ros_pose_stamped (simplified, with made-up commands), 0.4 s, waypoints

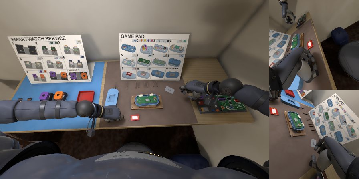R 447 -269 88, 0 0 -100, 69 72 0, 8, tips 17 30 106, 18 64 108, 7 44 74, -10 40 66, -22 39 60. L 303 128 4, 0 0 -100, -28 96 0, 4, tips 18 -33 106, 18 -59 108, 7 -44 70, -10 -40 62, -21 -39 57. Base. Head 4 58. Camera 119 5 652, 53 4 -85, 7 -100 0
right_pose: {position: {x: 0.4472, y: -0.2695, z: 0.0882}, orientation: {x: 0.372, y: 0.928, z: -0.002, w: 0.002}}
right_gripper: {position: 0.0083}
right_thumb: {thumb_x: 0.0175, thumb_y: 0.0303, thumb_z: 0.1064}
right_index: {index_x: 0.0177, index_y: 0.0636, index_z: 0.1075}
right_middle: {middle_x: 0.0067, middle_y: 0.0437, middle_z: 0.0736}
right_ring: {ring_x: -0.0101, ring_y: 0.0401, ring_z: 0.0659}
right_little: {little_x: -0.0218, little_y: 0.0393, little_z: 0.0599}
left_pose: {position: {x: 0.3032, y: 0.1283, z: 0.0037}, orientation: {x: 0.142, y: -0.990, z: 0.000, w: 0.000}}
left_gripper: {position: 0.0036}
left_thumb: {thumb_x: 0.0178, thumb_y: -0.0328, thumb_z: 0.1063}
left_index: {index_x: 0.0184, index_y: -0.0589, index_z: 0.1082}
left_middle: {middle_x: 0.0066, middle_y: -0.0438, middle_z: 0.0705}
left_ring: {ring_x: -0.0095, ring_y: -0.0399, ring_z: 0.0624}
left_little: {little_x: -0.0210, little_y: -0.0394, little_z: 0.0566}
base: {forward: 0.0000, left: 0.0000, turn_left: 0.000}
head: {pan: 0.070, tilt: 1.013}

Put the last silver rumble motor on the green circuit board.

right_pose: {position: {x: 0.4473, y: -0.2695, z: 0.0882}, orientation: {x: 0.372, y: 0.928, z: -0.002, w: 0.002}}
right_gripper: {position: 0.0086}
right_thumb: {thumb_x: 0.0174, thumb_y: 0.0304, thumb_z: 0.1064}
right_index: {index_x: 0.0176, index_y: 0.0636, index_z: 0.1075}
right_middle: {middle_x: 0.0067, middle_y: 0.0438, middle_z: 0.0737}
right_ring: {ring_x: -0.0102, ring_y: 0.0400, ring_z: 0.0658}
right_little: {little_x: -0.0215, little_y: 0.0394, little_z: 0.0599}
left_pose: {position: {x: 0.3032, y: 0.1282, z: 0.0122}, orientation: {x: 0.142, y: -0.990, z: 0.000, w: 0.000}}
left_gripper: {position: 0.0001}
left_thumb: {thumb_x: 0.0180, thumb_y: -0.0352, thumb_z: 0.1046}
left_index: {index_x: 0.0192, index_y: -0.0541, index_z: 0.1060}
left_middle: {middle_x: 0.0066, middle_y: -0.0439, middle_z: 0.0664}
left_ring: {ring_x: -0.0095, ring_y: -0.0399, ring_z: 0.0596}
left_little: {little_x: -0.0211, little_y: -0.0400, little_z: 0.0538}
base: {forward: 0.0001, left: 0.0000, turn_left: 0.000}
